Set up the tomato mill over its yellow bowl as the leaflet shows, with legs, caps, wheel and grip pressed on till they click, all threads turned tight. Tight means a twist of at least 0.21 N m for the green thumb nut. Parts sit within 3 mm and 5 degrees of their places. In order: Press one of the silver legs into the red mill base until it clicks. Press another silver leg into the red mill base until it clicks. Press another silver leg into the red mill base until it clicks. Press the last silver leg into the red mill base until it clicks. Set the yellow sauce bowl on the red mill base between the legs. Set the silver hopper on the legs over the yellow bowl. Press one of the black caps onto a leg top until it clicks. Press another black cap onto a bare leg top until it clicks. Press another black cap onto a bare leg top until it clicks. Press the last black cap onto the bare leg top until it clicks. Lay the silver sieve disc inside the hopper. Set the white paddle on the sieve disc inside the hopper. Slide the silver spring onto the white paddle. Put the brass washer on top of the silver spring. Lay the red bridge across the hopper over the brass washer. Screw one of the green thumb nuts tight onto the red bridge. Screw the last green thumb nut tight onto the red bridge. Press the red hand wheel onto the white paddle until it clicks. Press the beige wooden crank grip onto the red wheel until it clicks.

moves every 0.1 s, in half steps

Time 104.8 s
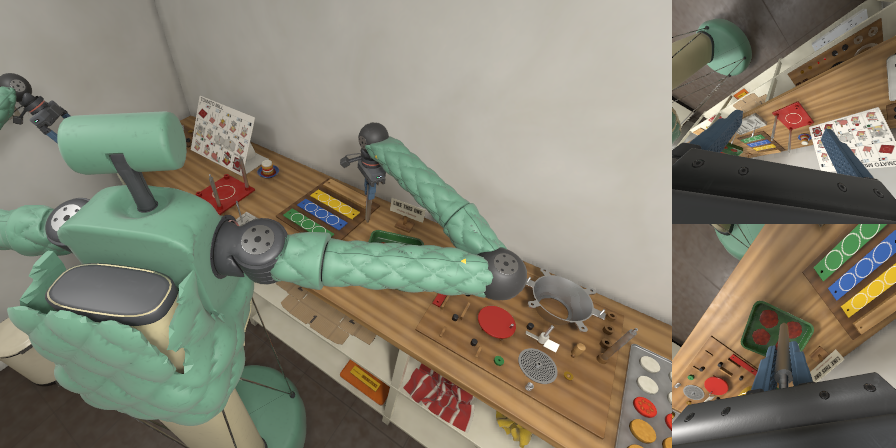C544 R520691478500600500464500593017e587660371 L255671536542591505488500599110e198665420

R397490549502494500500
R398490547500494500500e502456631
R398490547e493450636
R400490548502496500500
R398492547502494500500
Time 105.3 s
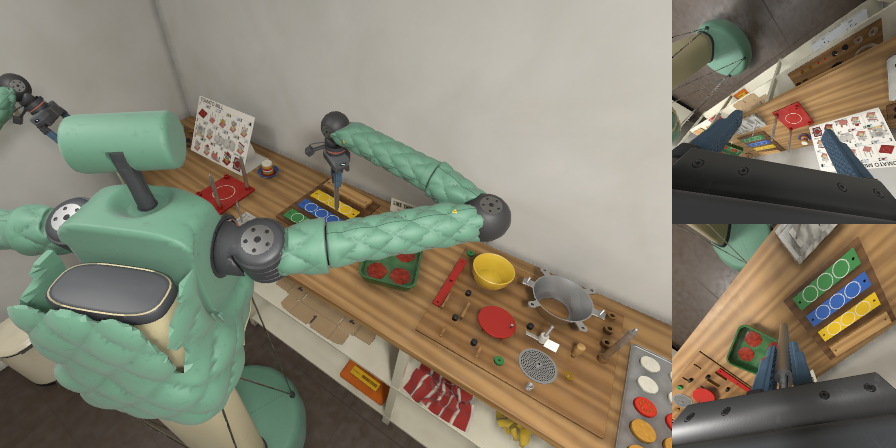C544 R492689492501600500460500591017e586649405 L254671536542590505488500599110e198665419

R400490548500494502500
R400490548500494502500e463458635
R402490546502494500500
R400490548502494500500
R398492547
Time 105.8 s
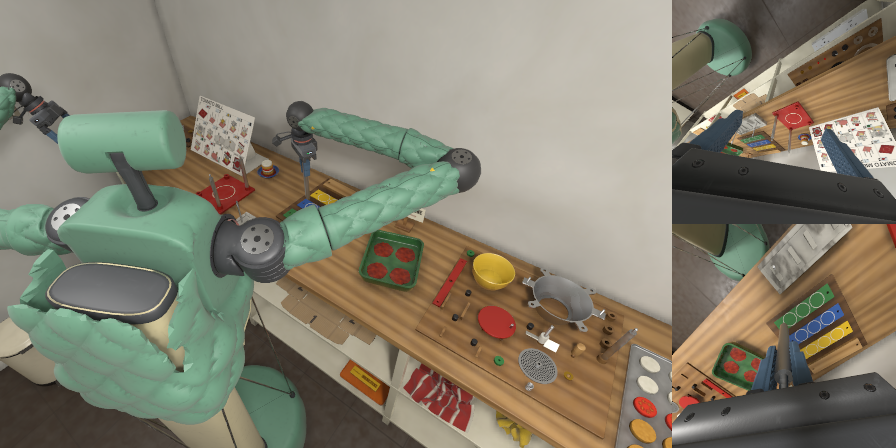C544 R465687505500600500455500589017e576639439 L254671536542590505488500599110e198665419

R398490547500496502500e432472626
R400490548502494502500e426468617
R402490546502494500500
R402490546502494500500
R400488548500494500500e412482606
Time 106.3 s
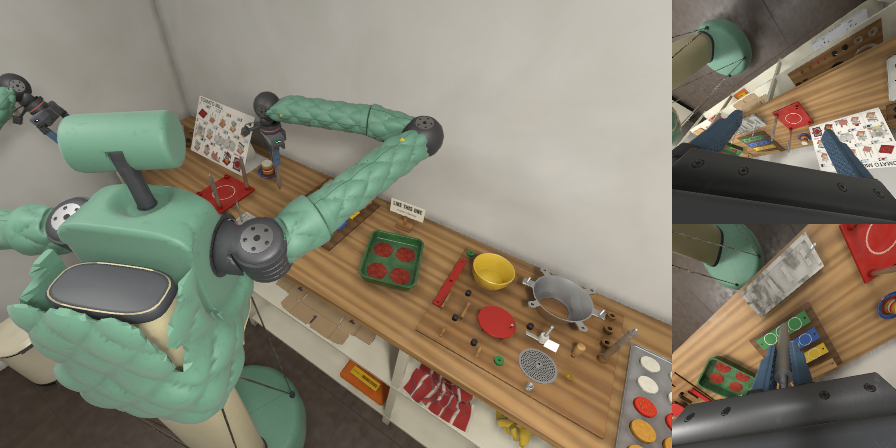C544 R438686519500600500451500587017e557632469 L254671536542590505488500599110e198665419

R400490548500494502500e409482597
R398490547e406486592
R402490546502496500500e404490586
R400490548502494500500e400494583
R400490548502494500500e398494576
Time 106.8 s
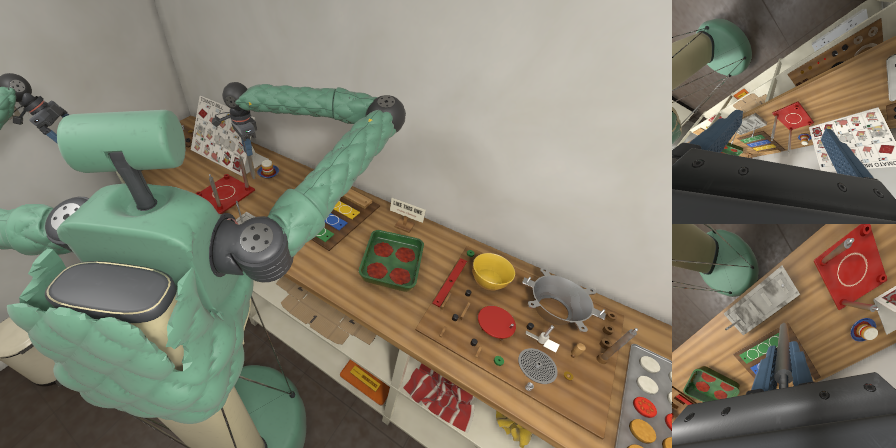C544 R410684532500600499446501584017e533628492 L254671536542590505488500599110e198665419

R400490548502494500500e397494570
R400490548502494500500e394496565
R402490546502494502500e395502559
R402492546500494502500e390504556
R402490548500494500500e389502550
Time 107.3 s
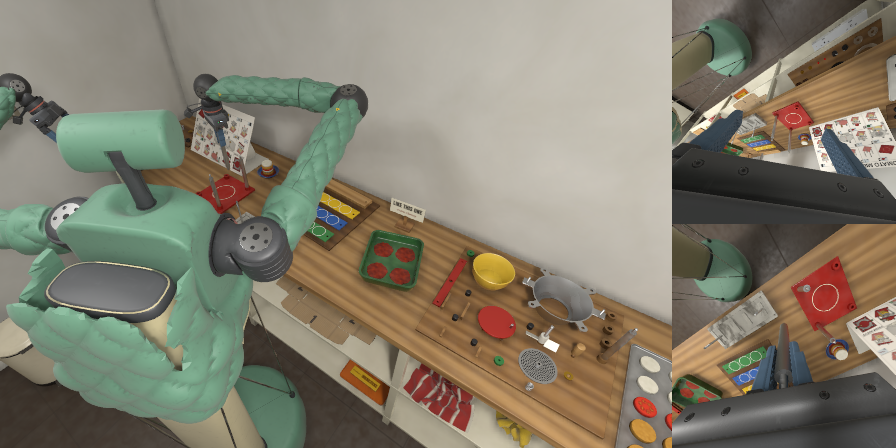C544 R383682546500600499442501581017e507626507 L254671536542590505488500599110e198665419

R402490548502494500500e386504545
R402494546e387508541
R406504545502496500500e388514537
R415532541502496500500e397530533
R429562536502494502500e410546530
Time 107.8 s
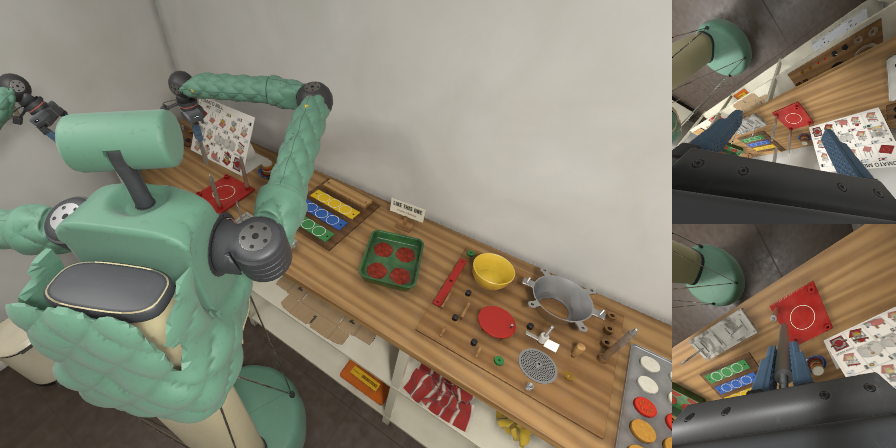C544 R359684557500600500439501579017e480627517 L254671536542590505488500599110e198665419

R436580531502494502500
R440586530502494500500
R443588529500494500500
R443590529500494500500
R443588529502496500500
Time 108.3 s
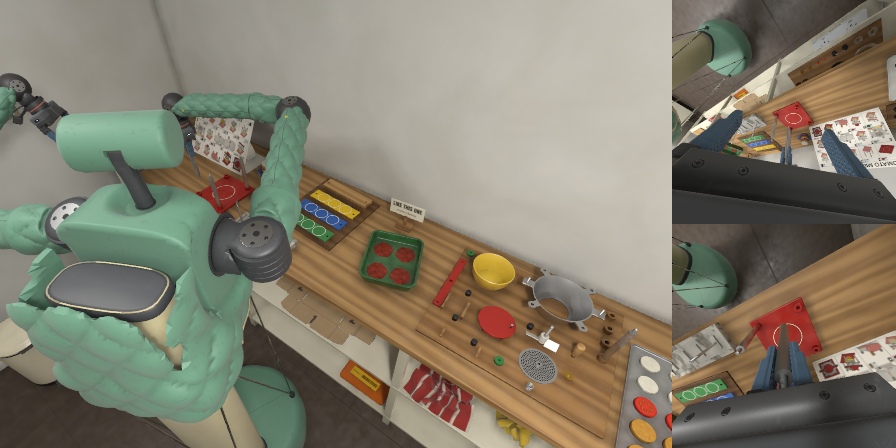C544 R340710567500600499434501575017e461641522 L254671536542591505488500599110e198665419

R447586525502496500500
R458578522502496500500
R472570516502496500500
R488550508
R498528502
